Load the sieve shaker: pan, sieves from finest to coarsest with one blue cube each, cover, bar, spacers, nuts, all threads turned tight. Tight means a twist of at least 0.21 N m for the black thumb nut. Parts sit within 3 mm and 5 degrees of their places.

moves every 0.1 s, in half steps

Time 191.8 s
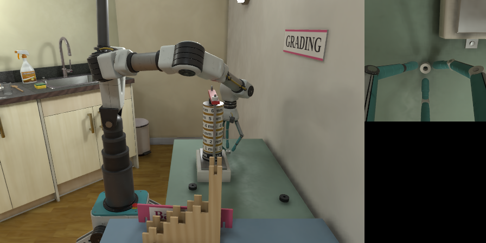C519 R555638542500600500415500552032t500478700i520511699m481511700e506524479

R498526500
hold
R499504502
hold
Rt500504500i498499500m503498500
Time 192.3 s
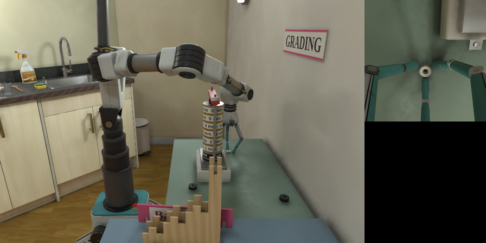C519 R555641542500600500415500552032t500478700i520511699m481511700e507526479

Rt500506500i493496500m508495500
R498498500t500506500i490495500m505497500
Rt500506500i496498500m505497500
Rt500503499m503498499
Rt500506497i494496497m509495496
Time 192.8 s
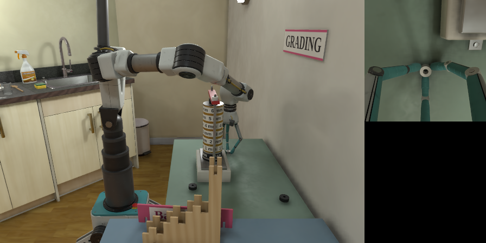C519 R555641542500600500415500552020t500484700i515509700m486508700e507526479

Rt500509496i487492494m514492494
Rt500511496i485491494m515491494
Rm514492495
Rt500510497
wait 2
R499486502
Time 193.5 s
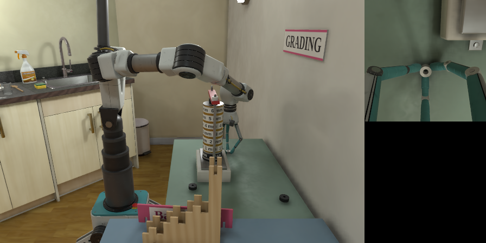C519 R555641542500600500415500552018t500485699i514508699m487507699e507526479

R499474502
R494448501
R488424501
R480398501e478442479
R476380502
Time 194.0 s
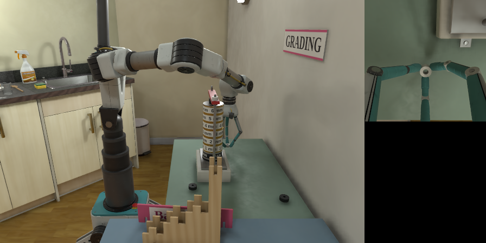C519 R554630542501600500415501552018t500485699i514508699m487507699e505520476

R471370501
R469368501i485493494m515493494
R467368500
R467366498500502502500
R467366498e461442477
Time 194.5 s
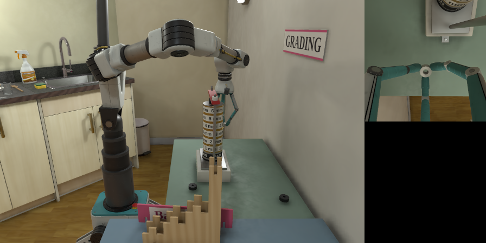C519 R548603541501600500415501553018t500486699i514508699m487508699e497506471

R466368496
R466368494
R465368490
R463370482
R461372477e453456476
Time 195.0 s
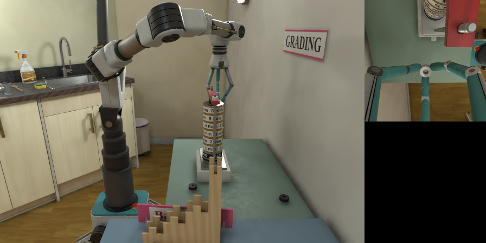C519 R541575539501600500415500553018t500486699i514508699m487508699e489495467

R460378464
R462386454
R464406447
R471430447500498500500
R477458458
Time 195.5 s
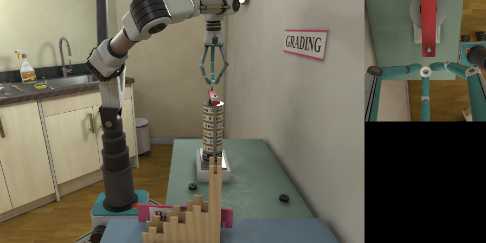C519 R533553529500600501415500553018t500486699i514508699m487508699e478489460

R485480473498498500500
hold
hold
Rt500509498i485494495m515494495
hold
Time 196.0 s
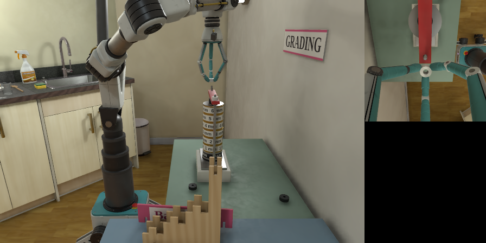C519 R532551525500600500415500552018t500486699i514508699m487508699e476489457

hold
hold
R499500494
R499502486
R499504480
R499506478
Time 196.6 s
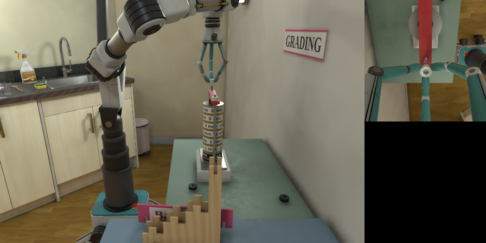C519 R532551523500600500415500552018t500486699i514509699m487508699e475490456

R498506484
R498508490500500502500
R497512497
R498516500
R499524502
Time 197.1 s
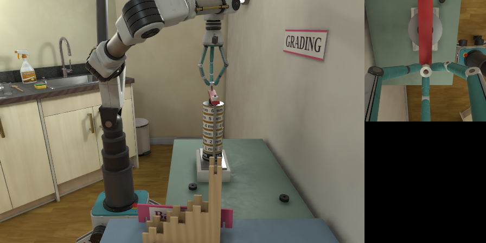C519 R532554521499600500415499552018t500486699i514509699m487508699e474492454

R497528503e499508494
R497524503
R499516502
R499508502
R499508502t500506498i488495496m512495496
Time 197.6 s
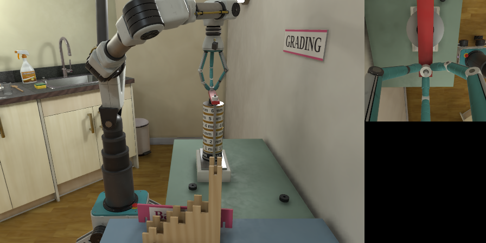C519 R532559521499600500415499552018t500486699i514509699m487508699e474493454

Rt500502499i496498499m504498499
Rt500499500i501500500m499500500
Rt500499500i501501500m499501500
Rt500498500i501501500m498501500
Rt500498500i502502500m498502500
Rt500496500i504503500m496503500
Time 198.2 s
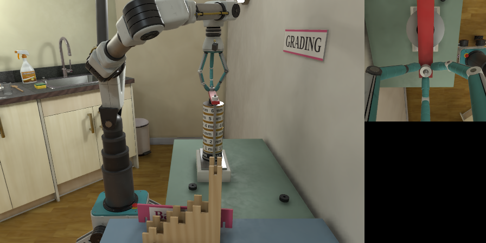C519 R532559521499600500415499552023t500482699i516510699m485509699e474493454

Rt500497500i504503500m496503500
R497498503m496503500
Ri499499500m496502501
Rt500499500m499500501
Ri499499500
Rm501499500
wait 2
